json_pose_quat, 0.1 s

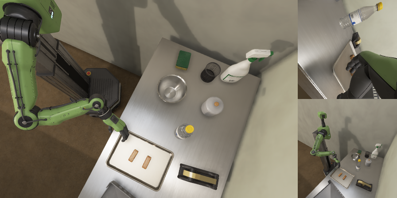R 391 -510 47, -11 -54 -83, 93 -36 11, 67, tips 15 6 124, 21 87 126, 4 88 125, -12 88 122. Camera 543 -582 1024, 1 26 -97, 100 0 1
{"arm": {"position": [0.391, -0.510, 0.047], "rotation": [0.203, 0.798, 0.528, -0.206], "gripper": 0.067, "thumb": [0.015, 0.006, 0.124], "index": [0.021, 0.087, 0.126], "middle": [0.004, 0.088, 0.125], "ring": [-0.012, 0.088, 0.122]}}

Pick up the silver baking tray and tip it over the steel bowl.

{"arm": {"position": [0.390, -0.508, 0.029], "rotation": [0.198, 0.776, 0.560, -0.210], "thumb": [0.015, 0.005, 0.124], "index": [0.021, 0.088, 0.126], "middle": [0.004, 0.087, 0.125], "ring": [-0.012, 0.089, 0.122]}}
